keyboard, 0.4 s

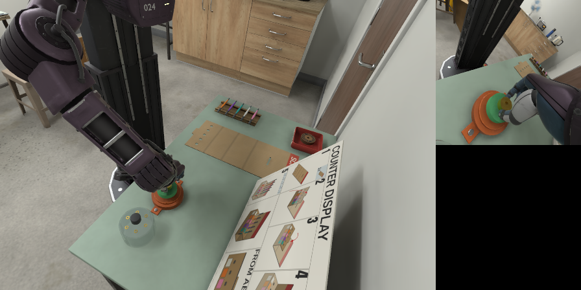R -87 537 379, 0 100 0, 15 0 99, 11, tips 11 22 104, 13 56 105, 6 37 59, -8 34 53, -17 33 48. Base. Camera 598, 7 70 71, 99 -10 0

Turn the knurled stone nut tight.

> w1 e47 x11 thumb 1 1 0 index 0 -1 0 middle 0 0 -3 ring 0 0 -3 little 0 0 -3
